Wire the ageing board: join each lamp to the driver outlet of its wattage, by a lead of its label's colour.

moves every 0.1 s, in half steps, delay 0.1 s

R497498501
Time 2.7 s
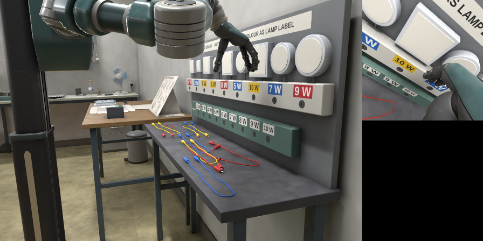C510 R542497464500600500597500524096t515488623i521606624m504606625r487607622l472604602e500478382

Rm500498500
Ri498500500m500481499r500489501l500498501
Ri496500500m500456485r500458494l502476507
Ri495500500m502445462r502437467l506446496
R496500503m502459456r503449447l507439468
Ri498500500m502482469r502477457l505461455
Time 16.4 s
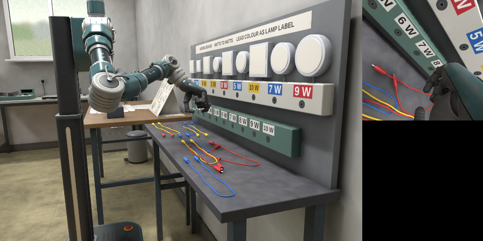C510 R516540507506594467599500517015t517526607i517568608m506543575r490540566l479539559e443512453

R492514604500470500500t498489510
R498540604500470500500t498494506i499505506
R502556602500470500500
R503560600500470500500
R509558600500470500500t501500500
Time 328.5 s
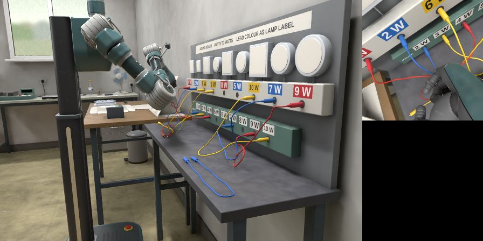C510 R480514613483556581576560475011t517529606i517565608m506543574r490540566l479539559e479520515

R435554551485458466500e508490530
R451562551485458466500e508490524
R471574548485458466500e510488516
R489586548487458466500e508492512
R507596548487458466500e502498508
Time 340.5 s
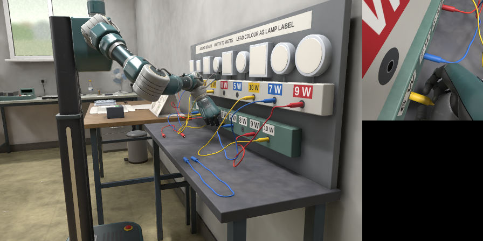C510 R540557538536584542526534410011t516529606i517565608m506544566r490541558l478541552e475506470

Rm500500506r500500503
Rm500499505r500500502l501499503
R496496500i500499500r500500502
R488478492498498500500r500500502l500499503
R478458484496494500500r500500502e500474472
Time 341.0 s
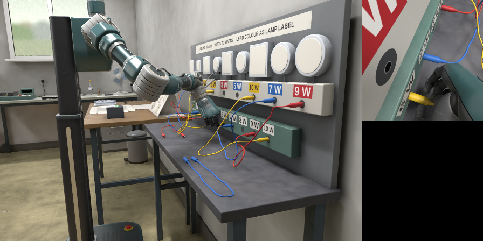C510 R540556537536584541526534409010t517529606i518565608m506543574r490540563l479539557e475506470

R470436486492484502500r500500502
R462428497486474502500l500501501
R446444509478464502500
R432470517472456502500
R424490521470452502500
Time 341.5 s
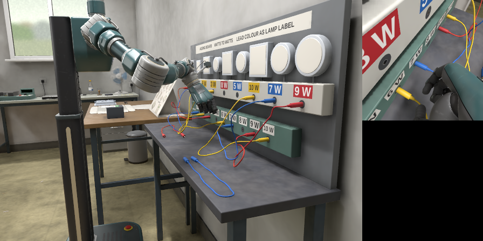C510 R529542535526589537545523414010t517530606i518565608m506543574r490540566l479539559e476499463

R420498523470452502500e506490498
R418502525470452504500
R422504525470452504500
R432508531470452504500
R445514535472452502500
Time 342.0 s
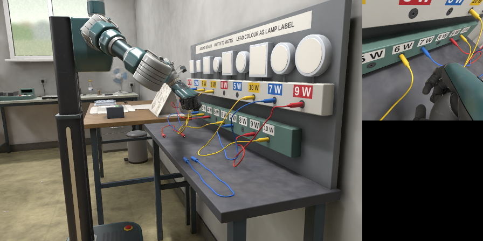C510 R508542540510598519579504439010t517530606i518565608m506543574r490540566l479539559e477498464

R457520541472452502500
R465524545470452504500e527506544
R471526548470452504500e531504548
R473526548472452502500e527504548
R477532544472452502500e523504546
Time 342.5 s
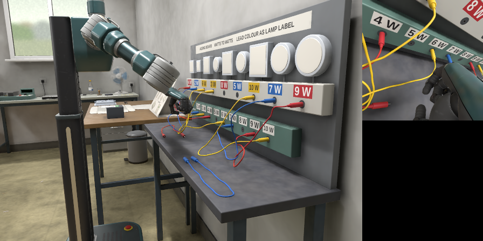C510 R498548551504600495598495480010t517530606i518565608m506543574r490540566l479539559e484500475

R483538542470452502500e521502546
R495546538472454502500e521498540
R505550534474456504500
R508544524478464502500
R506534516484474502500
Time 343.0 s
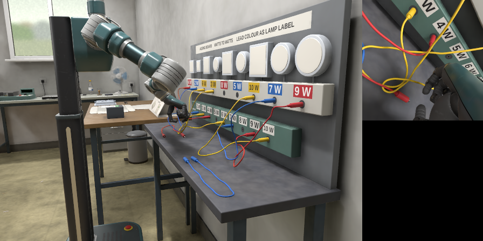C510 R497560560508595471597499523010t517530606i518565608m506543574r490540566l479539559e489501487

R502518510492486500500
hold
hold
hold
R502516502500498500500
R504534504500496500500
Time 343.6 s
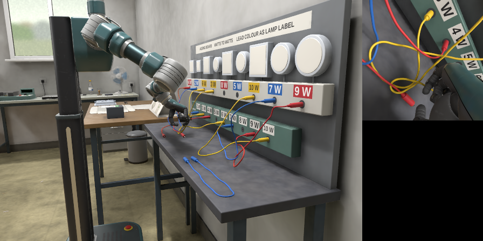C510 R498563561511594467595500532010t517530606i518565608m506543574r490540566l479539559e490501490

R504544506500494500500
R504542506e496506502
R502534502500496500500
R502526500
R500522500
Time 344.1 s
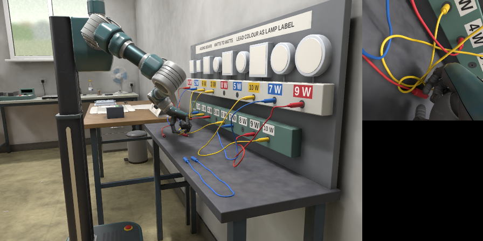C510 R499573562512594467593500535010t517530606i518565608m506543574r490540566l479539559e489503491

R496524498t501502501i500499502
R494522498t501504500i500498503
Rt500504500
Rt500504500i499500505
Ri499500505
